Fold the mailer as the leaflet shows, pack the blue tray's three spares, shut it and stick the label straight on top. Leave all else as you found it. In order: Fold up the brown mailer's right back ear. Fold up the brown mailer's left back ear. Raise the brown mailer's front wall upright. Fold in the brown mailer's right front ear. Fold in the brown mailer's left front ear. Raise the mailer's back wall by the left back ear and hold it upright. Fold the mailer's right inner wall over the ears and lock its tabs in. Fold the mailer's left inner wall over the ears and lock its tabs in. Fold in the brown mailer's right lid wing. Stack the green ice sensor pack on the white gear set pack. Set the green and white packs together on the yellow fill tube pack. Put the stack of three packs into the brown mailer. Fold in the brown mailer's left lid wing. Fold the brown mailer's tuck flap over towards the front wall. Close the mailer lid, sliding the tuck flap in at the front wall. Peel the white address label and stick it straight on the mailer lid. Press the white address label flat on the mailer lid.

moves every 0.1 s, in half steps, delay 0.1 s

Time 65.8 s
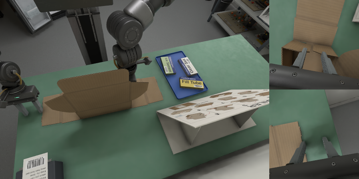C560 R394655306508594467403499475049e337557333 L497638331501600499522499402041e535546372

R514484497501500487503
R516482498503500477500
R520480499505500467506 L503530499504500501500
R525480502504500463500
R531482504505500461504
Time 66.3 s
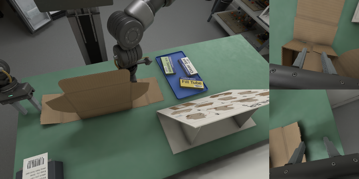C560 R396649306528591468405520476054e323558338 L497638330501600498523498403042e536546372

R539490505502500462500
R546494508502502464505e464526520
R553476508502502468500 L499530502e495508496
R553450506502502473506 Le495506496
R560442507503500475500
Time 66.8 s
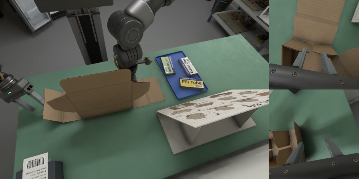C560 R405644308551580469414546478067e315562343 L497638330500600498523498403042e535545372

R568450508505498476505
R580460511507498477500
R585472513506500479506
R587490514505500483500
R589502514505500487500
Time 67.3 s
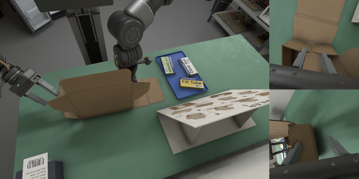C560 R424632312567569472426564480078e318562341 L497638330501600498523498403042e535544372

R587512514504500491500e562518469
R582520511
R566524507497500514500
R551524501494500530500
R537528493491500537503
